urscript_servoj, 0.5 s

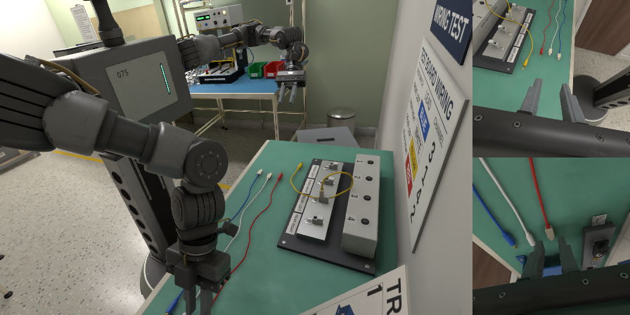R joints 105 22 -136 94 -69 0 -118, 551 -352 846, 5 -39 -92, 99 11 1, 23. L joints 102 80 -106 110 -48 40 -130, 438 352 986, 8 -78 -62, -100 -10 0, 30. Torso joints 697. Base. Camera 799 -474 1309, -53 67 -52, 83 53 -15
servoj([1.8329, 0.3925, -2.3814, 1.6436, -1.2059, 0.0058, -2.0602]) # right
rq_move(202) # right
servoj([1.7852, 1.3941, -1.8557, 1.9246, -0.8425, 0.7015, -2.2732]) # left
rq_move(185) # left
set_torso([0.697])
set_base([0.000, 0.000, 0.0000])

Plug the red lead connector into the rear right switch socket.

servoj([1.7318, 0.3711, -2.3549, 1.5740, -1.2342, -0.0597, -2.0609]) # right
rq_move(255) # right
servoj([1.7825, 1.3930, -1.8574, 1.9221, -0.8400, 0.7017, -2.2755]) # left
set_torso([0.698])
set_base([0.000, 0.000, -0.0001])
